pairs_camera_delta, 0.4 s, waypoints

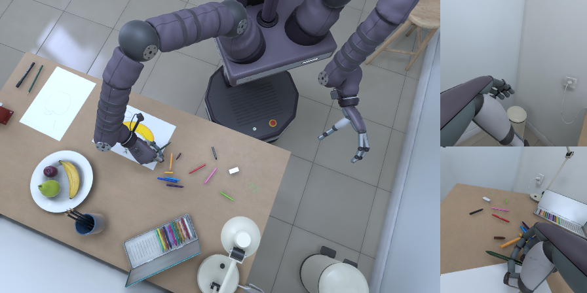R -248 19 1111, 28 5 96, 54 82 -20, 0, tips 17 31 122, 17 49 123, 7 35 72, -9 34 63, -22 33 57. L 412 5 949, -35 80 48, -70 -57 44, 114, tips 15 24 137, 21 -109 141, 4 -109 141, -13 -110 136, -28 -111 118. Camera 1102, -1 -25 -97

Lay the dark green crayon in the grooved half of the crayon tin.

R: position x=-4 y=+19 z=-27 rotation rx=+6.0 ry=+3.7 rz=+6.8 thumb thumb_x=+0 thumb_y=+3 thumb_z=-1 index index_x=+1 index_y=-3 index_z=-2 middle middle_x=+0 middle_y=+0 middle_z=+1 ring ring_x=+0 ring_y=+0 ring_z=+0 little little_x=+0 little_y=+0 little_z=+0 | L: position x=+0 y=+0 z=+0 rotation rx=-0.1 ry=-0.1 rz=+0.0
